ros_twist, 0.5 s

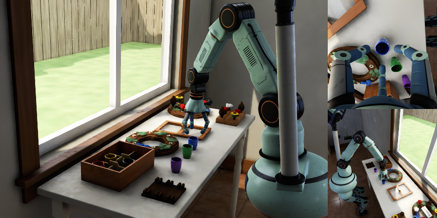R 357 -220 98, 1 0 -100, -54 84 0, 63, tips 0 -40 147, 34 19 147, -34 20 147. Base. Camera -176 1378 716, 38 -88 -30, -91 -41 4

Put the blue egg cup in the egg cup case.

twist: {linear: {x: -0.002, y: -0.002, z: -0.025}, angular: {x: 0.00, y: 0.00, z: -0.01}}
gripper: {position: 0.063}
thumb: {thumb_x: 0.000, thumb_y: 0.000, thumb_z: 0.000}
index: {index_x: 0.000, index_y: 0.000, index_z: 0.000}
middle: {middle_x: 0.000, middle_y: 0.000, middle_z: 0.000}
cmd_vel: {linear: {x: 0.000, y: 0.000}, angular: {z: 0.000}}
